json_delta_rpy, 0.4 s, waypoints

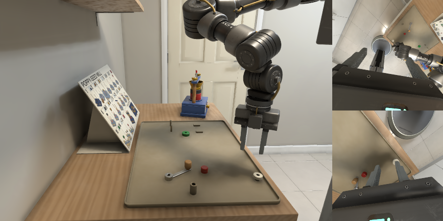R 371 -170 954, 2 1 -100, -54 84 0, 41. L 455 -49 1431, 0 0 -100, 0 -100 0, 110. Base. Camera 876 193 1275, -48 -81 -34, -86 51 -1

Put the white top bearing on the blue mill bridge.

{"right": {"position": {"x": 11.8, "y": 35.7, "z": -20.1}, "rotation": {"roll": -0.5, "pitch": 0.8, "yaw": 12.5}}, "left": {"position": {"x": -0.3, "y": -0.4, "z": 0.0}}, "base": {"forward": -0.2, "left": 0.0, "turn_left": 0.0}}
